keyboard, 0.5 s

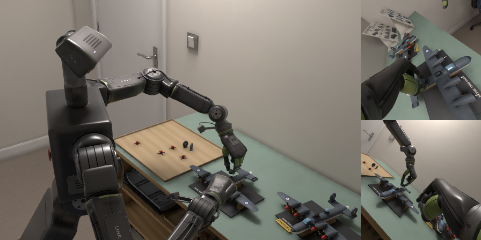R 143 810 1083, 28 76 58, 36 -65 67, 0, tips 21 44 80, 18 48 124, 6 44 74, -10 40 66, -22 38 59. L 203 872 1315, -1 100 0, -62 -1 78, 4, tips 15 -33 124, 16 -59 126, 7 -45 64, -10 -42 57, -22 -41 52. Base. Camera 969, 0 45 89, 100 -1 0

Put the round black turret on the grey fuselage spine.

L> d4 f11 s3 e1 x4
